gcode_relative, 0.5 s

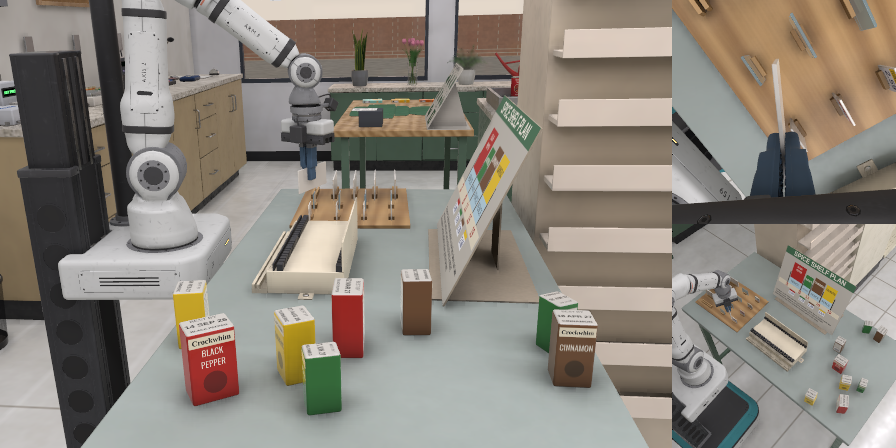R 382 55 103, 0 1 -100, 87 -49 0, 2. Base. Camera 509 -1327 418, -5 95 -30, 100 4 -2

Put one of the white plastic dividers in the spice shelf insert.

G91 G1 X1.4 Y-115.9 Z6.9 A-0.2 B0.1 C-19.4 S0.0
